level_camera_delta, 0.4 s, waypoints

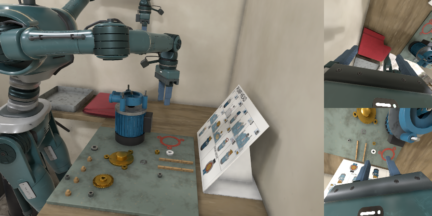R 33 321 877, -2 100 -2, -41 1 91, 45. L -83 156 1340, 0 100 0, 10 0 -100, 110. Base. Camera 553, 3 38 93, 100 -8 0

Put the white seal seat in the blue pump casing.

R543662476501459498500 L500500500 B500500500
